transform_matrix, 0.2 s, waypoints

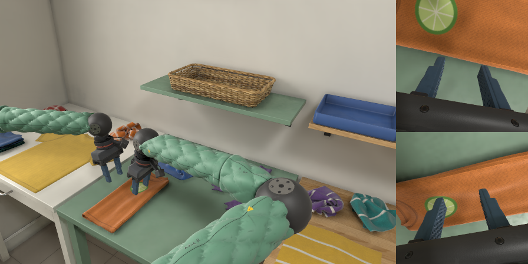R 705 44 881, 0 21 -98, -100 0 0, 48. L 706 175 882, 0 -20 -98, -100 0 0, 48. Base. Camera 61 -545 1558, 77 43 -46, 50 -87 3
right matrix: -0.004 -1.000 0.004 0.705 -0.978 0.005 0.207 0.044 -0.207 -0.003 -0.978 0.881; gripper: 0.048
left matrix: 0.001 -1.000 0.000 0.706 -0.979 -0.001 -0.202 0.175 0.202 0.001 -0.979 0.882; gripper: 0.048
base: 0.000 0.000 0.000

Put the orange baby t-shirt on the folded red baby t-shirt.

right matrix: -0.004 -1.000 0.004 0.705 -0.978 0.005 0.207 0.045 -0.207 -0.003 -0.978 0.875; gripper: 0.051
left matrix: 0.002 -1.000 0.000 0.706 -0.979 -0.002 -0.203 0.173 0.203 0.001 -0.979 0.876; gripper: 0.051
